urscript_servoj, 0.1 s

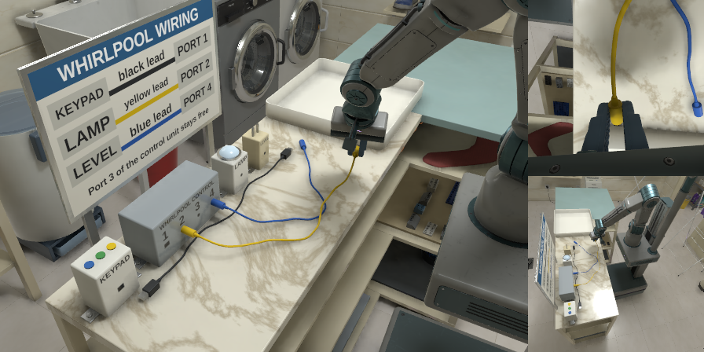R joints -71 26 -70 137 2 30 79, 398 -31 77, 8 -39 -92, 98 21 0, 13. Torso joints 484. Base. Camera 173 844 665, 37 -71 -60, -89 -46 0
servoj([-1.2377, 0.4527, -1.2222, 2.3982, 0.0423, 0.5177, 1.3862])
rq_move(224)
set_torso([0.484])
set_base([0.000, 0.000, 0.0000])

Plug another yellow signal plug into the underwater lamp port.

servoj([-1.2579, 0.4281, -1.1847, 2.3718, 0.0011, 0.4957, 1.3195])
rq_move(254)
set_base([0.000, 0.000, -0.0003])
